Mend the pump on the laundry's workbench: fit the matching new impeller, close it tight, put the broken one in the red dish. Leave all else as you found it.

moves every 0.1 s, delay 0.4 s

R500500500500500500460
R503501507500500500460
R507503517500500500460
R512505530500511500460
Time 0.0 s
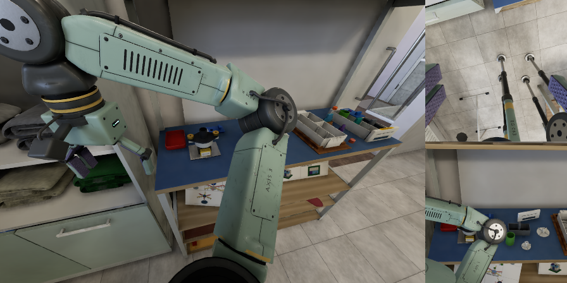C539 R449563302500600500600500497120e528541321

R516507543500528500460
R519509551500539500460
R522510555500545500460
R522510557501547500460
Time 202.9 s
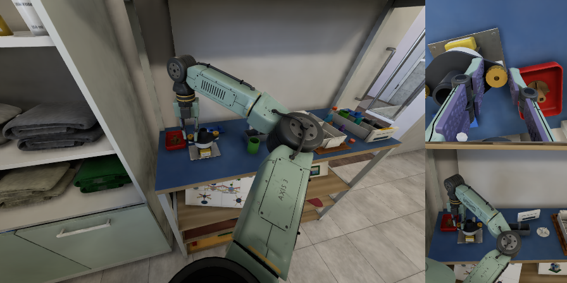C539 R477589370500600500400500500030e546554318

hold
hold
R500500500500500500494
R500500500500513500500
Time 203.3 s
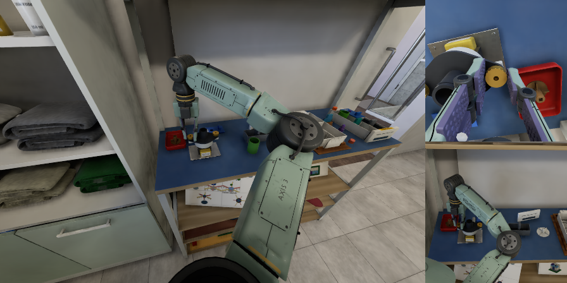C539 R477589370500600500400500500024e546554318

R500500500500535500500e500491496
R500500500500550500500
R500500500500555500500e500485493
R500500500500554500500
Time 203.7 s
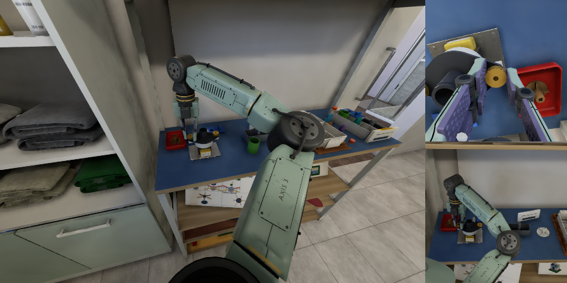C539 R477589370500600500400500500024e546553318

R500500500500555500500e499484493
R500500500500555500500e500493497
R500500500500554500500
R500500500500554500500e500499499
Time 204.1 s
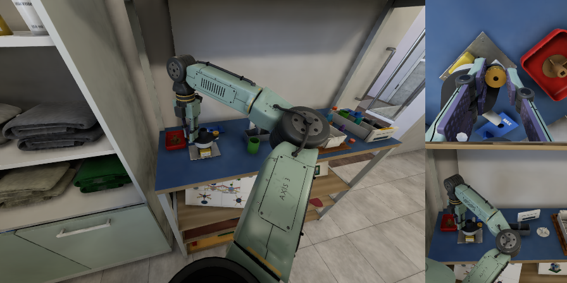C539 R477589370500600500421500561024e546548316

R500500500500555500500e500501500
R500500500500555500500
R500500500500555500500e500501500
R500500500500556500500
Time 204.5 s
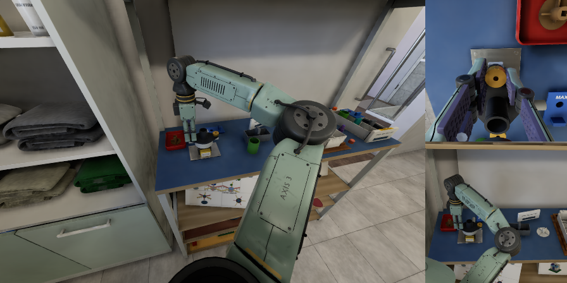C539 R477589370500600500492500600024e545545314

R500500500500555500500e500501501
R500500500500556500500
R500500500500554500500e500502501
R500500500500555500500
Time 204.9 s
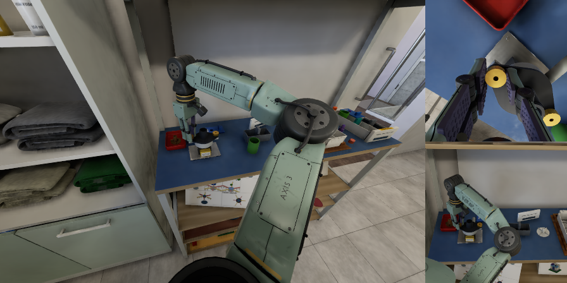C539 R477589371500600500568500573024e545545314

R500500500500554500500e500499500
R500500500500555500500e500502501
R500500500500556500500
R500500500500555500500e500501501
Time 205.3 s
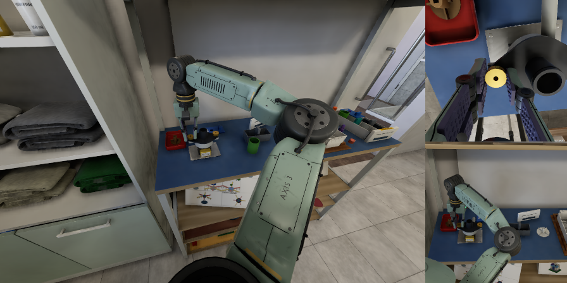C539 R477589371500600500600500508024e546545314

R500500500500554500500
R500500500500554500500e499496498
R500500500500555500500e500499499
R500500500500547500500
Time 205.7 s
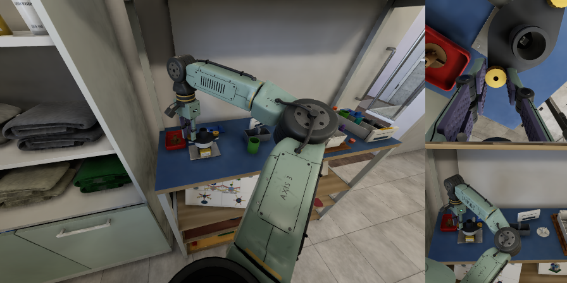C539 R477589370500600500566500424024e545544314

R500500500500533500500
R500500501500521500500
R500500501500509500500
hold
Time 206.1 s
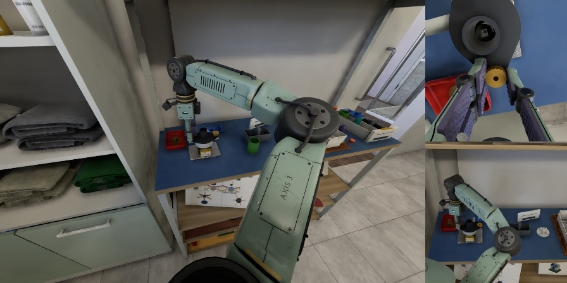C539 R477589370500600500488500401024e546544314

hold
R500500500500499500510
R500500500500499500507
hold
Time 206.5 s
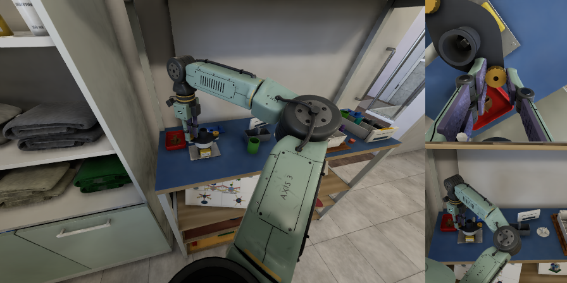C539 R477589370500600500455500411024e545542313

hold
R500500500500497500500
R500500500500479500500
R500500500500460500500e501510505
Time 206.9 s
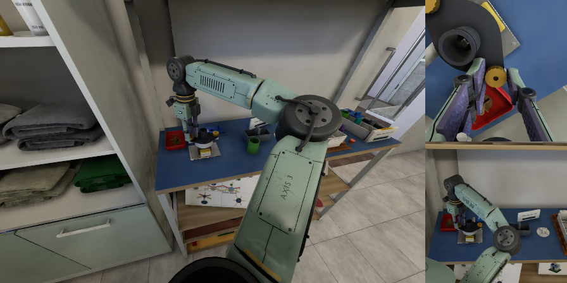C539 R477589370500600500456500410030e545542313

R499500500500451500500
R499500500500450500500
R499501500500450500500e500514507
R500501500500450500500
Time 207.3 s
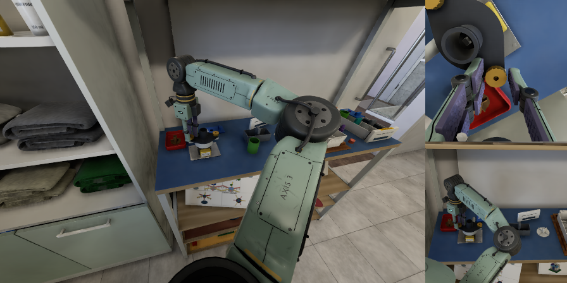C539 R477589370500600500461500408031e545543314

R500500500500451500500e500511505
R501500500500452500500
R501500500500462500500
R500500500500475500483
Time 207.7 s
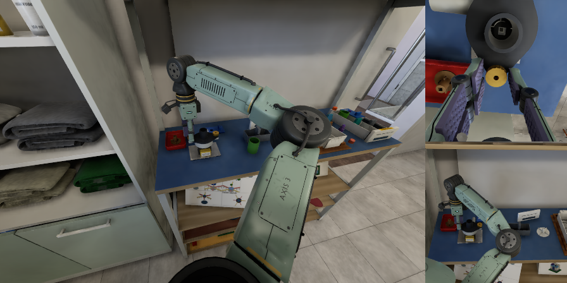C539 R477589370500600500541500409031e546549316

R500500500500488499500
hold
R500500500500500500500
hold
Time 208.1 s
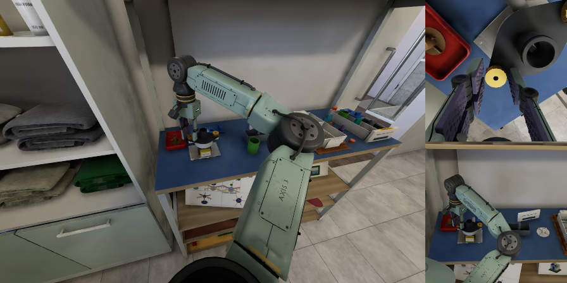C539 R477589370499600500589500454031e546555318

hold
hold
hold
R500500500500503500500
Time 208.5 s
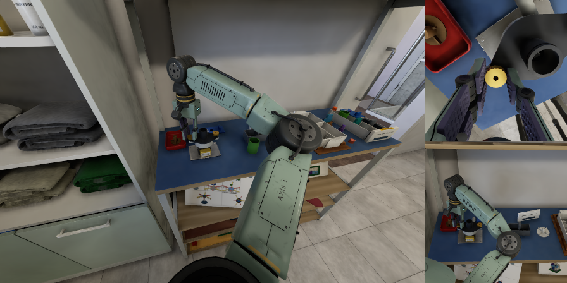C539 R477589370500600500593500464024e546555319

R500500500500518500500e500493497
R500500500500534500500
R500500500500541500500
R500500500500542500500e500488495
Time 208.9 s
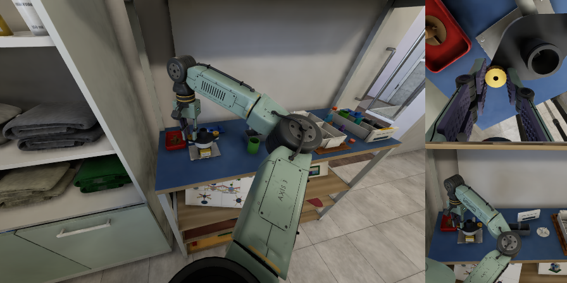C539 R477589370500600500593500464024e546555319

R500500501500536500500
R500500501500530500500
R500500501500525500500
R500500500500521500500
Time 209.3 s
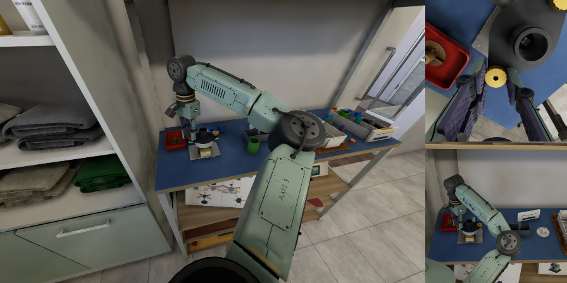C539 R477589370500600500570500429023e546552318

R500500500500518500500e500493497
R500500500500516500500
R500500501500510500500
hold
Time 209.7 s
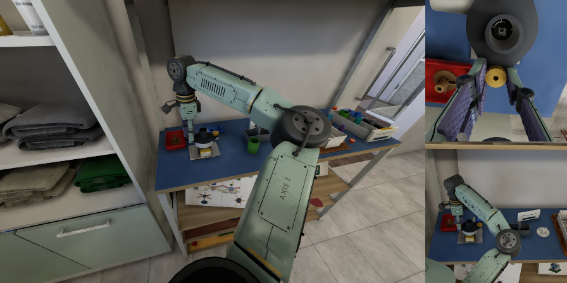C539 R477589370500600500530500405023e546549316

hold
R500500500500501500510
R500500500500501500507
hold
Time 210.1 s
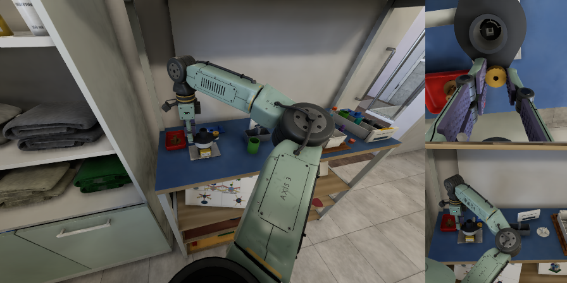C539 R477589370500600500510500400023e546547315

hold
hold
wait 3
R500498500
R500488500
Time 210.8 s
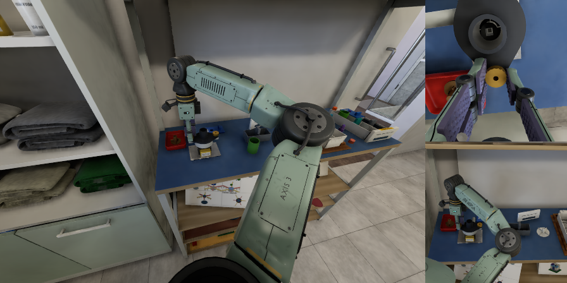C539 R477589370500600500509500400024e546547315

R498476500
R488467497
R479464495500500500539e478480502
R477472495e478482502
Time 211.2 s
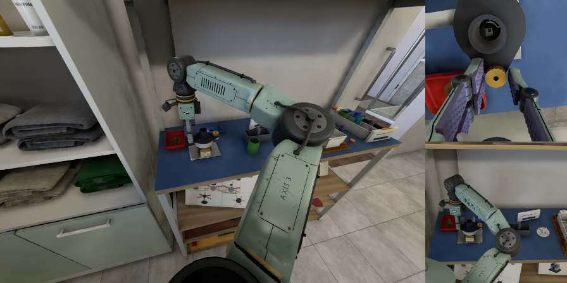C539 R477589370500600500508500400031e546547315

R480483495
R488493497
hold
hold
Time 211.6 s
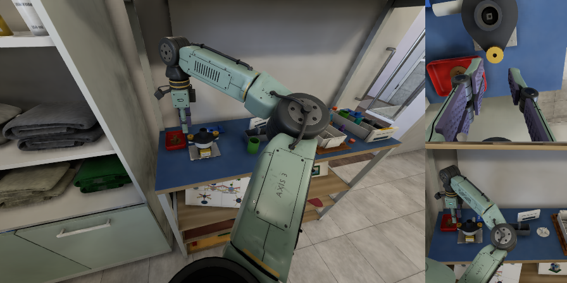C539 R472576369500600500508500400031e540541316

hold
hold
hold
hold
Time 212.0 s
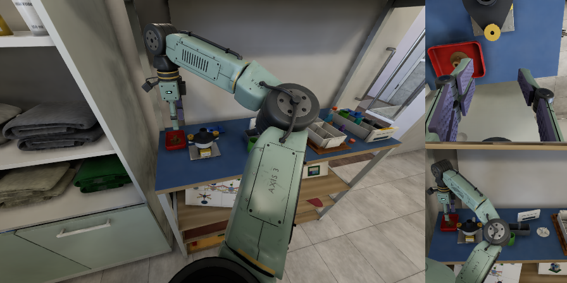C539 R466571368500600500508500400060e535538316

hold
hold
hold
hold
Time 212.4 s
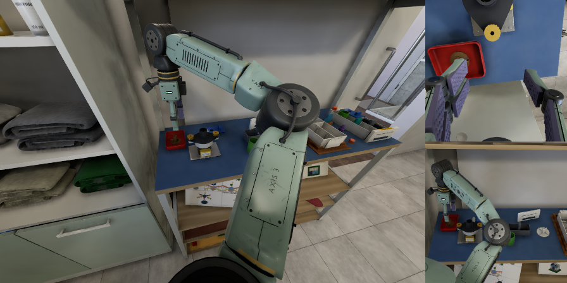C539 R466571368500600500508500400070e535538316

hold
hold
hold
hold
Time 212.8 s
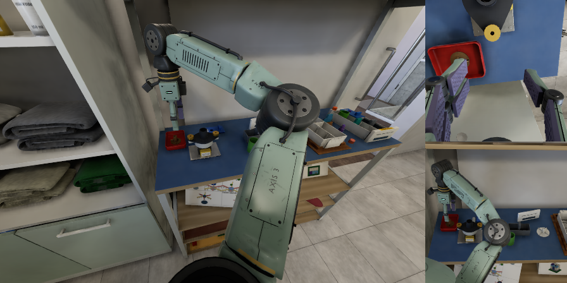C539 R466571368500600500508500400070e535538316

hold
hold
hold
hold
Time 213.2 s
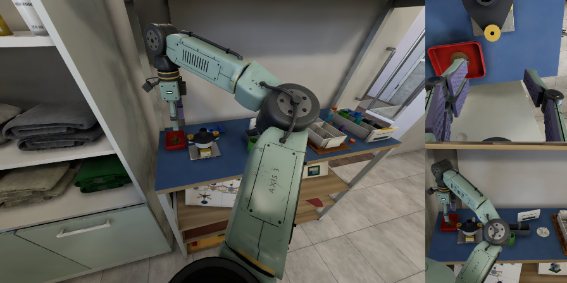C539 R466571368500600500508500400070e535538316

done
